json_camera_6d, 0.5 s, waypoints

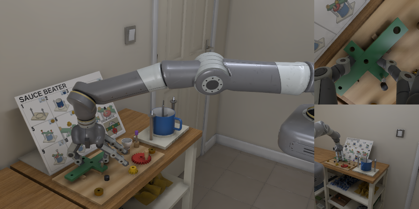R -237 206 1146, -3 83 56, 99 -5 12, 48, tips 0 -38 176, 30 121 160, 0 33 178, -30 120 160. Camera 669, 3 -93 -38
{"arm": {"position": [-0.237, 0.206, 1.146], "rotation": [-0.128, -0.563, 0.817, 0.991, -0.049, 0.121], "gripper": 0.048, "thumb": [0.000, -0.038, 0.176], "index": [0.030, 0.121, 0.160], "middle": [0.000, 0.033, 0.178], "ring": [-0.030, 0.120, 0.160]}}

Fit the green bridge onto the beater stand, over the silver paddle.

{"arm": {"position": [-0.233, 0.175, 1.136], "rotation": [-0.128, -0.563, 0.817, 0.991, -0.049, 0.122], "gripper": 0.032, "thumb": [0.000, -0.012, 0.169], "index": [0.030, 0.106, 0.171], "middle": [0.000, -0.003, 0.165], "ring": [-0.030, 0.105, 0.171]}}
